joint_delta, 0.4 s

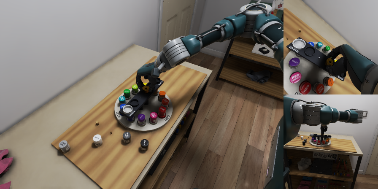R joints 90 57 -100 120 50 -65 71, 528 -150 122, -1 1 -100, 100 4 -1, 21, tips 12 28 124, 26 63 126, 6 64 124, -10 43 56, -22 42 51. Torso joints 694. Base. Camera 233 289 609, 42 -57 -71, -82 -58 -1

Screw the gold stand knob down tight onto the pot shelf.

R492476509504480431595485t517533485i494479491m500488494r500500500l501499501 B500500500
